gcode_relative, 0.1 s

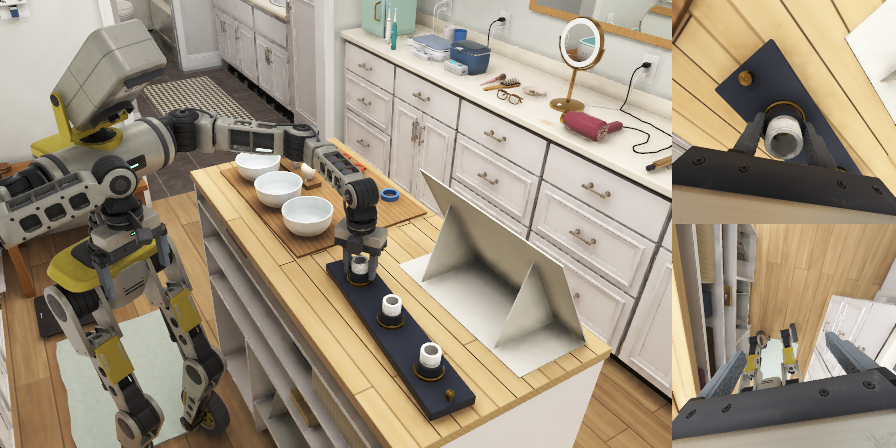R 359 -161 211, 0 0 -100, 0 -100 0, 110. L 566 270 51, 0 0 -100, 98 20 0, 51. Base. Camera 1164 -606 881, -51 66 -55, 79 61 0

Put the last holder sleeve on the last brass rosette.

T2 G91 G1 X0.1 Y0.0 Z-0.4 A0.0 B0.0 C0.0 S60.7
